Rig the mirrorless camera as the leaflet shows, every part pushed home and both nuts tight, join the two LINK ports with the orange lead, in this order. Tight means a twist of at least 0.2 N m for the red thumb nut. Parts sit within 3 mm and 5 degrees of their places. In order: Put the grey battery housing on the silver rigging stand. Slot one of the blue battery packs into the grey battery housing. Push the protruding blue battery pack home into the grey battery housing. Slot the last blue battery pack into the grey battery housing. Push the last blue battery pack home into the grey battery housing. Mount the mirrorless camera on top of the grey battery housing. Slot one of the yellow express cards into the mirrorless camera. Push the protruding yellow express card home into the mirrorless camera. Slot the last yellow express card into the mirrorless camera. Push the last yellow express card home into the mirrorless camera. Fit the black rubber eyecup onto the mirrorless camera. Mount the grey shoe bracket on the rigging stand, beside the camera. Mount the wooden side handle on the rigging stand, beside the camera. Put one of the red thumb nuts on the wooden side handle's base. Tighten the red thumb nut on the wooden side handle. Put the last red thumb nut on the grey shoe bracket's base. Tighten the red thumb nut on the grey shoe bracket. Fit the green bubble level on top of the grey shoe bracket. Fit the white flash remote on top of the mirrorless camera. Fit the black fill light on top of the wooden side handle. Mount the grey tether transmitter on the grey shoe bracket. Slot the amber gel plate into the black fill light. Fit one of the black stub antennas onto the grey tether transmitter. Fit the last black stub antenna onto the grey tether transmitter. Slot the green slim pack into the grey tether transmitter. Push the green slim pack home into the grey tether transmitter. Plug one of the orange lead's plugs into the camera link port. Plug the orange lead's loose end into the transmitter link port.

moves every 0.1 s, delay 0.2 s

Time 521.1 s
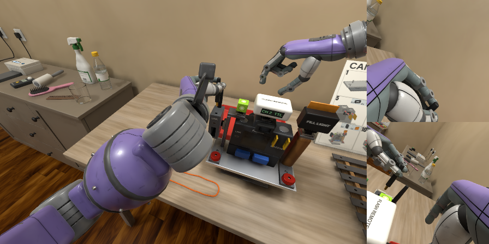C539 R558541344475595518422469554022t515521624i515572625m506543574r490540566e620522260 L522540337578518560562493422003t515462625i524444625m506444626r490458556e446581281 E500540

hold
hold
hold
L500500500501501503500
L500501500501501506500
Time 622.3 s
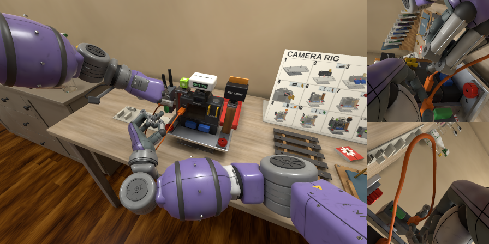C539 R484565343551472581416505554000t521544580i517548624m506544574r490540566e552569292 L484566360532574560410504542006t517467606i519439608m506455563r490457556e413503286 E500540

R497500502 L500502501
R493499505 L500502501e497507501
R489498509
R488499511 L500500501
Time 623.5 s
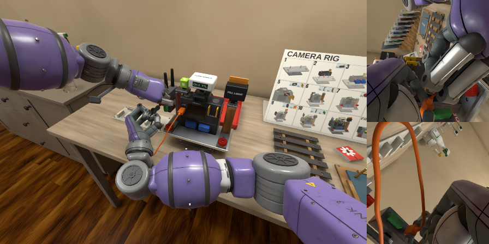C539 R480564350551472581416505554000t521544580i517547624m506544574r490540566e548567293 L484566361532574560410505542005t518467606i518439608m506455563r490457556e412506286 E500540

Ri500502501
R501500503499501501500 L501499501498501501500t500493496i501509495
R502499507497502502500 L500497501497502502500t500496498i501506497
R502497509497503503500 L500497502497503503500t500497498i501505497e507500505
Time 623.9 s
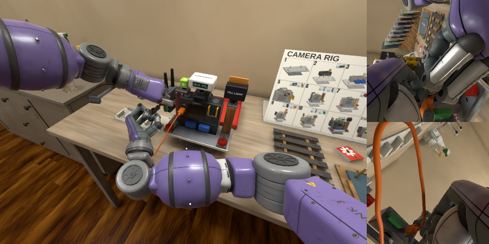C539 R480565350552473581416504555000t521544580i517548625m506544574r490540566e548567293 L484566361532574559410505543005t518467606i518440607m506455563r490457556e412506286 E500540

R502496509497503503500 L500497503497503504500t499496498i501506497
R503497509497503503500i499503501 L500498503497502503500t499494497i501507496
R505498509498502502500i499505501 L501498502498501502500i502508496
Lt500492496i502510495
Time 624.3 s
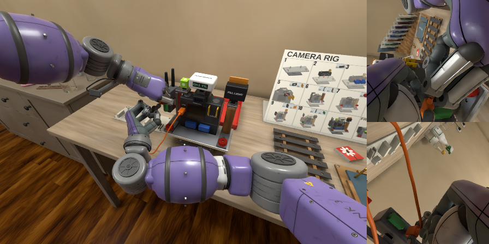C539 R480564352555479581418504557000t521544580i518545623m506544574r490540566e546567293 L484565361531578554411502546005t518467606i518439608m506455563r490457556e416506288 E500540

Lt500491496i502510494
R505501506500501500500i499505502 L500500501
Ri499506502 Lt501490496i502512494
Lt501490495
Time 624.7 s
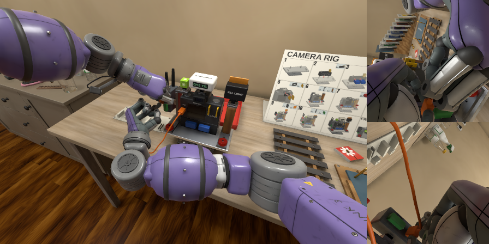C539 R480563353556480580418503558000t521543581i518544623m506544574r490540566e546567293 L484565362530579554411502546005t517467606i519440608m506455563r490457556e416505288 E500540

R505501507i498507502 L500500501500501501500
R506502508501502500500i498507502 L500501501
R506502509i498508502 L500501501501501500500
R507502509
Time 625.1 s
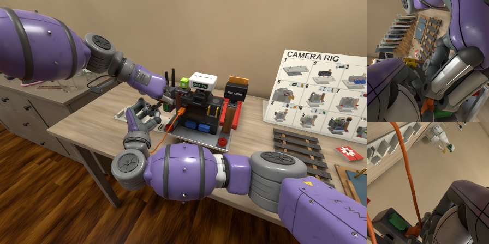C539 R480563353556480580419503558000t521543581i518545623m506544574r490540566e546567293 L485565362530579554412501547005t517467606i520440608m506455563r490457556e417505289 E500540

R507502510501501500500 L500501501501500500500
R508502510
R508502509501502499500
Ri498510503 L500501501
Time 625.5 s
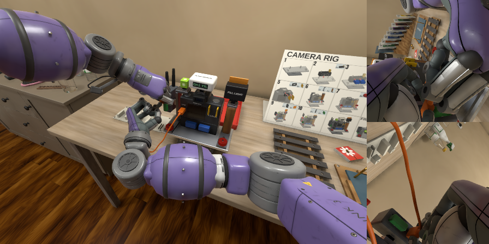C539 R480564354557479580419502558000t521543581i518543623m506544574r490540566e546567293 L485565362530578555412501547005t517467606i520440608m506455563r490457556e416506289 E500540

Ri498511503
R507501509500501500500
Ri498512504
Ri497513504
R507502506501501499500
